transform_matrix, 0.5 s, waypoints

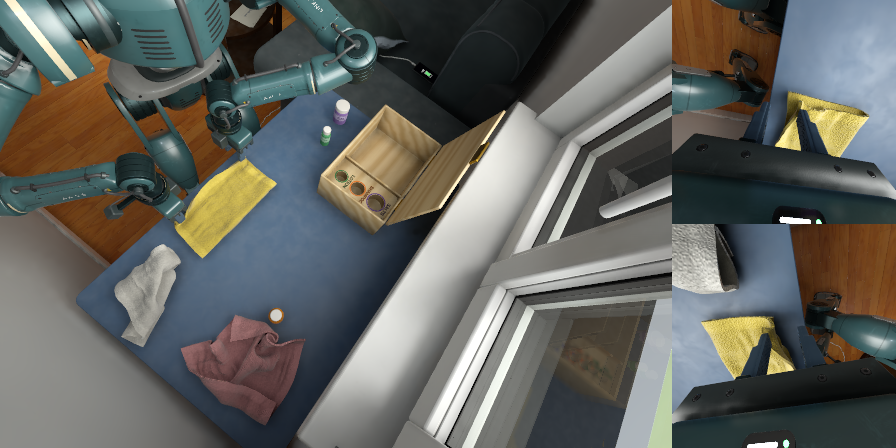R 295 -229 789, 1 0 -100, -98 -21 -1, 38. L 235 -6 789, 0 0 -100, 98 21 0, 38. Base. Camera 693 -198 1576, -15 33 -93, 64 75 17
right matrix: 0.212 -0.977 0.010 0.295 -0.977 -0.212 0.003 -0.229 -0.001 -0.010 -1.000 0.789; gripper: 0.038
left matrix: -0.211 0.978 0.000 0.235 0.978 0.211 0.001 -0.006 0.001 0.001 -1.000 0.789; gripper: 0.038
base: 0.000 0.000 0.000

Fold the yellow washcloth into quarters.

right matrix: 0.212 -0.977 0.010 0.301 -0.977 -0.212 0.003 -0.222 -0.001 -0.010 -1.000 0.812; gripper: 0.041
left matrix: -0.211 0.978 0.000 0.240 0.978 0.211 0.001 -0.005 0.001 0.001 -1.000 0.814; gripper: 0.041
